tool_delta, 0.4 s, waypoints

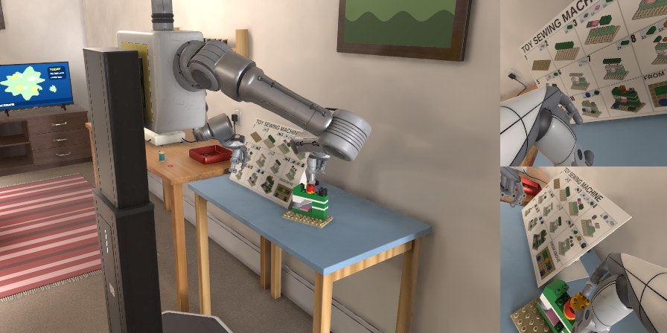R 217 550 1519, -9 100 2, 24 0 97, 12, tips 16 30 122, 18 70 123, 7 47 72, -11 45 64. L -48 575 1724, 0 100 0, -44 0 -90, 29, tips 15 -19 122, 17 -81 123, 7 -47 80, -11 -44 71. Base. Camera 687, 0 31 95, 100 1 0

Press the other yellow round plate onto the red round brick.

R500500503500500502488t499503500i500496498m500500501r500500500 L500500500500500500499t500500500i500499500m500500500r500500500 B500500500
